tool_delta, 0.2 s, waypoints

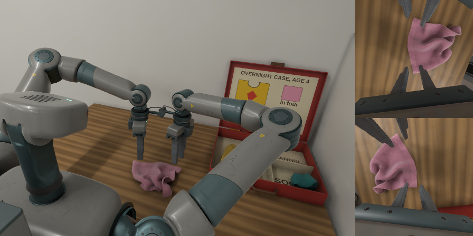R 38 588 736, -2 100 -4, 54 5 84, 38. L -117 589 755, 0 100 -5, 7 -5 -100, 36. Base. Camera 651, 3 48 88, 100 -6 0

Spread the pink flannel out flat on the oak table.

R501500518500500502500 L505502518500500504500 B500500500
